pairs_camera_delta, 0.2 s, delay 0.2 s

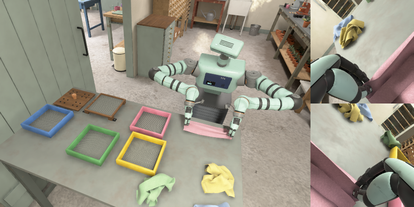R 203 127 1151, -4 78 63, -29 59 -75, 0, tips 13 35 102, 18 46 105, 4 46 104. L 452 185 1097, -4 77 63, 36 -58 73, 0, tips 14 -34 103, 18 -47 104, 4 -47 104. Base. Camera 858, 4 -77 -63

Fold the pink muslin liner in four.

R: position x=+4 y=-7 z=+8 rotation rx=+0.1 ry=+0.0 rz=+0.0 thumb thumb_x=+1 thumb_y=+7 thumb_z=-3 index index_x=-1 index_y=-7 index_z=-3 middle middle_x=+0 middle_y=-1 middle_z=-1 | L: position x=+3 y=-7 z=+9 rotation rx=+0.1 ry=+0.0 rz=-0.1 thumb thumb_x=+0 thumb_y=-8 thumb_z=-3 index index_x=+0 index_y=+6 index_z=-2 middle middle_x=-1 middle_y=+1 middle_z=-1 | base forward=+0 left=+0 turn_left=+0.0
